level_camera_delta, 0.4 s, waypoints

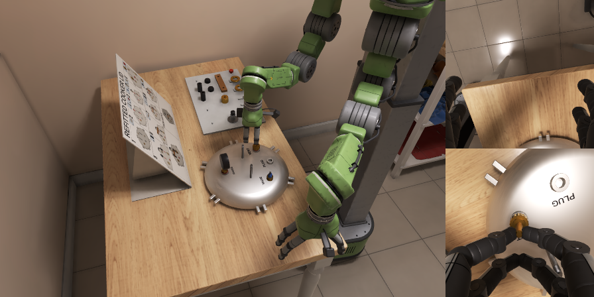R 77 858 879, 0 100 0, -12 0 -99, 3, tips 18 -10 145, 18 9 145, -18 4 146, -18 -6 147. L 195 792 419, 0 100 1, -100 0 -7, 126, tips 18 74 147, 18 -74 147, -18 -74 147, -18 74 147. Base. Camera 1730, -2 72 70, 100 3 0

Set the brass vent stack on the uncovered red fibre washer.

R509501514500604500497t501517491i500475486m500471481r500530481 L500500500 B500500500
